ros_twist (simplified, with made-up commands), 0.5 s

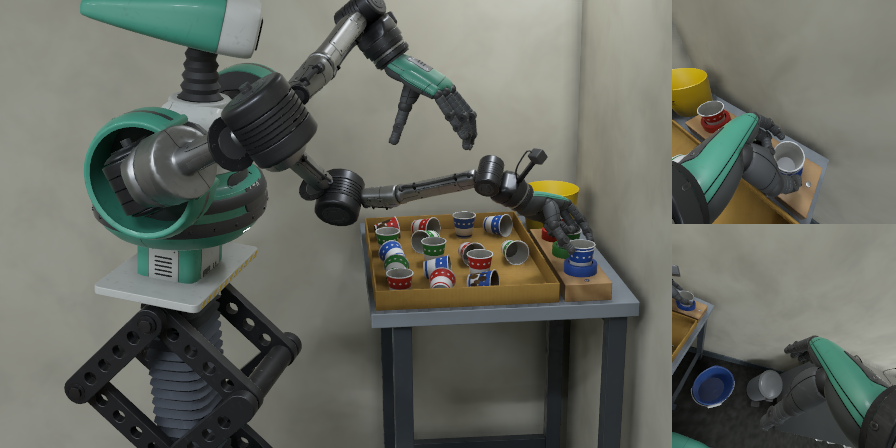R 431 -6 387, 0 0 -100, 100 0 0, 96, tips 15 -12 123, 21 106 124, 4 106 125, -13 107 122, -28 104 102. L 646 372 96, 60 -28 -75, -41 -91 1, 41, tips 15 -8 124, 15 -85 125, 6 -43 71, -10 -40 62, -22 -40 57. Base. Camera 719 -1469 748, -28 91 -32, 96 28 -4

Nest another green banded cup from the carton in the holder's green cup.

right_twist: {linear: {x: 0.000, y: 0.000, z: 0.000}, angular: {x: 0.00, y: 0.00, z: 0.00}}
right_gripper: {position: 0.096}
right_thumb: {thumb_x: 0.000, thumb_y: 0.000, thumb_z: 0.000}
right_index: {index_x: 0.000, index_y: 0.000, index_z: 0.000}
right_middle: {middle_x: 0.000, middle_y: 0.000, middle_z: 0.000}
right_ring: {ring_x: 0.000, ring_y: 0.000, ring_z: 0.000}
right_little: {little_x: 0.000, little_y: 0.000, little_z: 0.000}
left_twist: {linear: {x: -0.063, y: 0.030, z: 0.007}, angular: {x: 0.43, y: 0.16, z: -0.13}}
left_gripper: {position: 0.037}
left_thumb: {thumb_x: 0.000, thumb_y: -0.003, thumb_z: 0.000}
left_index: {index_x: 0.000, index_y: 0.003, index_z: 0.000}
left_middle: {middle_x: 0.000, middle_y: 0.000, middle_z: 0.002}
left_ring: {ring_x: 0.000, ring_y: 0.000, ring_z: 0.007}
left_little: {little_x: -0.001, little_y: 0.000, little_z: 0.002}
cmd_vel: {linear: {x: 0.000, y: 0.000}, angular: {z: 0.000}}
